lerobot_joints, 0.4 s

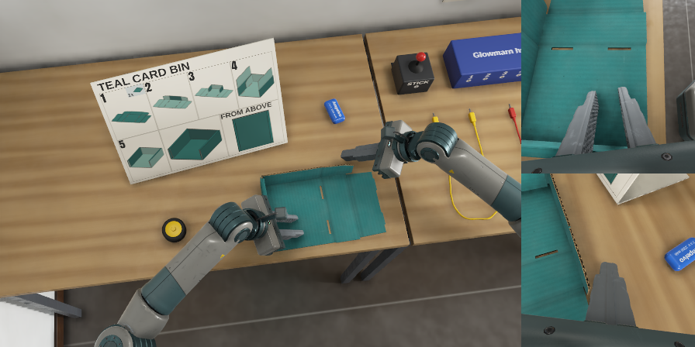R joints 75 30 -68 79 -93 63 -19, 782 -71 848, 30 57 -77, 88 -47 0, 0. L joints 66 40 -61 103 -91 73 -25, 629 92 819, 10 -58 -81, -99 -17 0, 28. Torso joints 561. Base. Camera 308 228 2096, 35 -6 -94, -16 -99 0
{"right_j1.pos": 75.3, "right_j2.pos": 30.3, "right_j3.pos": -68.1, "right_j4.pos": 79.4, "right_j5.pos": -93.4, "right_j6.pos": 63.1, "right_j7.pos": -18.5, "right_grip.pos": 0, "left_j1.pos": 65.6, "left_j2.pos": 40.1, "left_j3.pos": -61.2, "left_j4.pos": 102.8, "left_j5.pos": -91.3, "left_j6.pos": 72.7, "left_j7.pos": -24.6, "left_grip.pos": 22, "t1.pos": 561.0, "forward.pos": 0.0, "left.pos": 0.0, "turn_left.pos": 0.0}

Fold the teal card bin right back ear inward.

{"right_j1.pos": 74.4, "right_j2.pos": 33.7, "right_j3.pos": -71.1, "right_j4.pos": 94.3, "right_j5.pos": -107.8, "right_j6.pos": 61.1, "right_j7.pos": 7.7, "right_grip.pos": 0, "left_j1.pos": 65.1, "left_j2.pos": 39.7, "left_j3.pos": -62.1, "left_j4.pos": 102.3, "left_j5.pos": -92.3, "left_j6.pos": 72.7, "left_j7.pos": -24.6, "left_grip.pos": 22, "t1.pos": 560.1, "forward.pos": 0.0, "left.pos": 0.0, "turn_left.pos": 0.0}
